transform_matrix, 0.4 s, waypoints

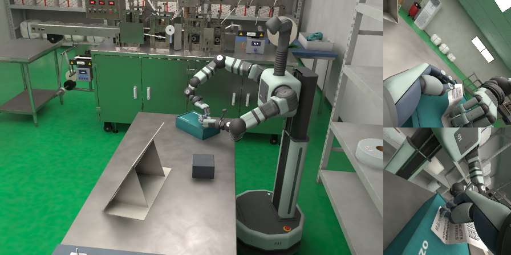R 422 -163 888, -23 29 -93, -55 75 37, 0, tips 13 39 103, 18 45 106, 3 42 105, -10 42 102. L 467 -99 927, 31 -95 8, -94 -30 18, 0, tips 12 -39 104, 20 -43 105, 4 -43 104, -9 -36 47. Base. Camera 796 1860 1814, -12 -89 -44, -99 12 3
right matrix: -0.804 -0.550 -0.226 0.422 -0.595 0.748 0.295 -0.163 0.007 0.372 -0.928 0.888; gripper: 0.000; thumb: 0.013 0.039 0.103; index: 0.018 0.045 0.106; middle: 0.003 0.042 0.105; ring: -0.010 0.042 0.102
left matrix: 0.146 -0.938 0.315 0.467 0.126 -0.298 -0.946 -0.099 0.981 0.178 0.075 0.927; gripper: 0.000; thumb: 0.012 -0.039 0.104; index: 0.020 -0.043 0.105; middle: 0.004 -0.043 0.104; ring: -0.009 -0.036 0.047
base: 0.000 0.000 0.000

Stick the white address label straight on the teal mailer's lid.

right matrix: -0.804 -0.551 -0.225 0.421 -0.595 0.745 0.301 -0.162 0.002 0.375 -0.927 0.879; thumb: 0.016 0.065 0.088; index: 0.016 0.027 0.097; middle: 0.004 0.033 0.100; ring: -0.010 0.043 0.102
left matrix: 0.146 -0.938 0.315 0.467 0.127 -0.298 -0.946 -0.099 0.981 0.178 0.076 0.927; gripper: 0.001; thumb: 0.013 -0.042 0.103; index: 0.020 -0.041 0.105; middle: 0.005 -0.042 0.104; ring: -0.009 -0.035 0.048
